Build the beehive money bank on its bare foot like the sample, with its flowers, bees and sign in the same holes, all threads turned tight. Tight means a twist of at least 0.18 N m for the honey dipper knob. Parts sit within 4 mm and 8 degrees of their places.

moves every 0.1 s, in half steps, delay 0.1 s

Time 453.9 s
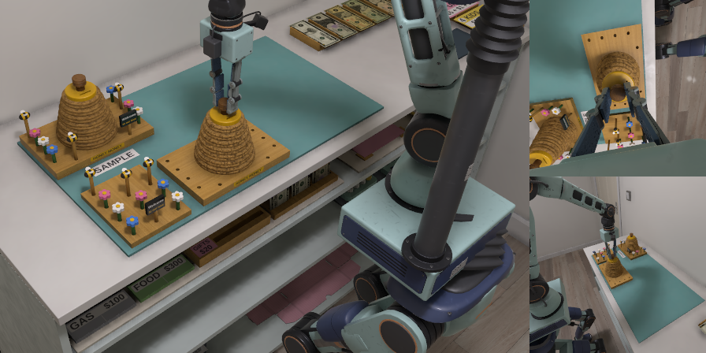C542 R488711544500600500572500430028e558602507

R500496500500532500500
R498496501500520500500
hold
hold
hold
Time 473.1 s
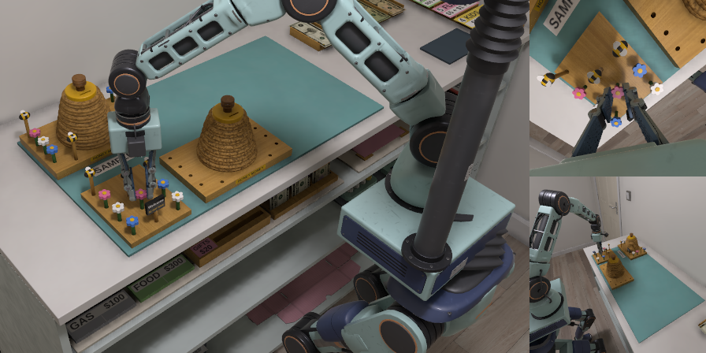C542 R447735501500600500598500521022e524623502

R502434506
R514438529
R527452554
R537478573
R543496586
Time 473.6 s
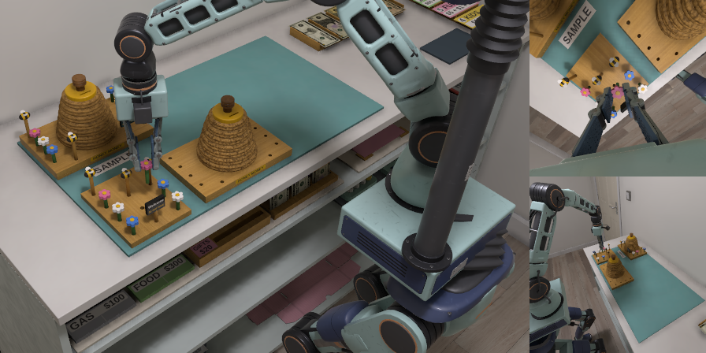C542 R452722511500600500598500521022e532616505

R544506590
R543510586500502500500
R538522575
R533532562
R519538535
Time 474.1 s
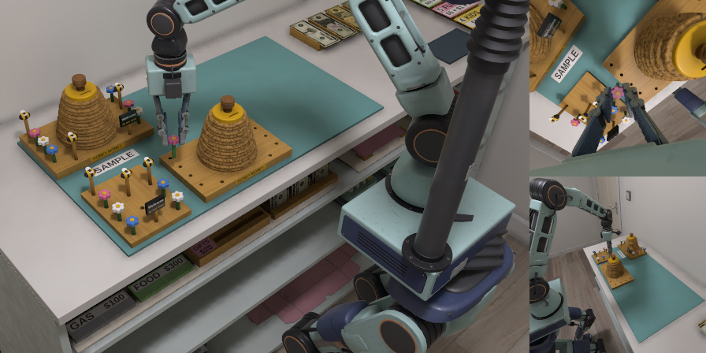C542 R463726533499600499598501521022e537614514

R507538512
R500524500
hold
hold
hold
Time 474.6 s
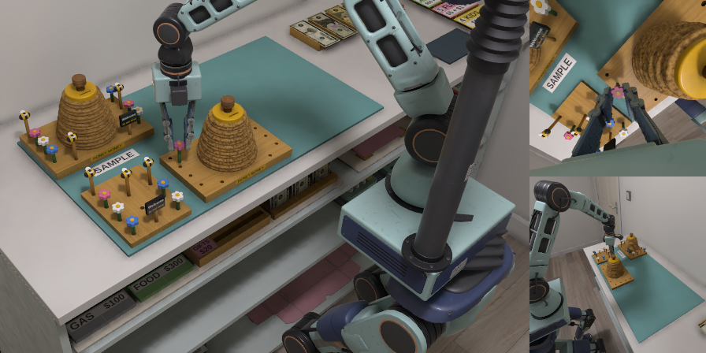C542 R464732534500600500598500521022e536615515

hold
R501502497
R501504493
R501504491
R501504491
R502506495
R501510497
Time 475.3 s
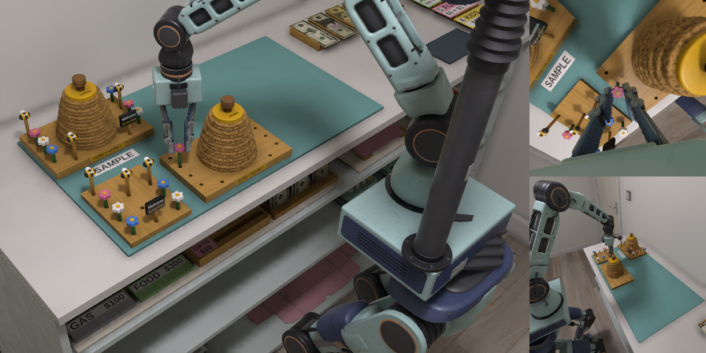C542 R464733532500600500598500521022e536615514

R500510500
R500510500e498506510
R500510500
R500510500
R500510500
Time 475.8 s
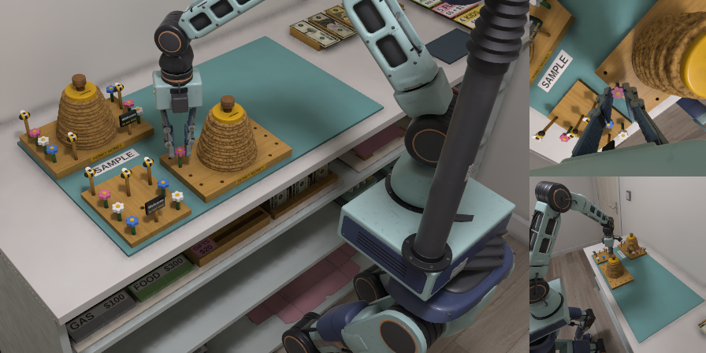C542 R464735532500600500598500521022e535616515

R500510500
hold
hold
hold
R500500500500500500512
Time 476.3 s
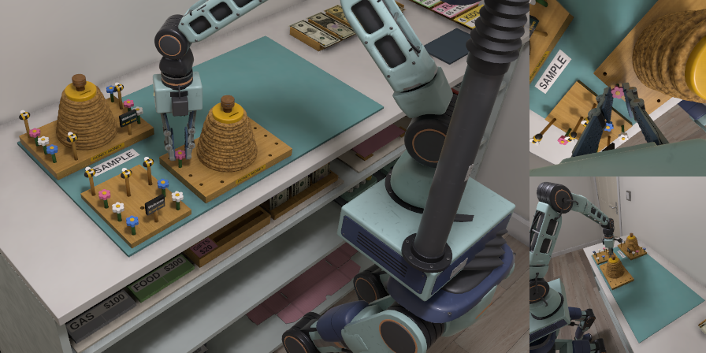C542 R464737532500600500598500521022e535617516

hold
hold
hold
R500488500
R500468500
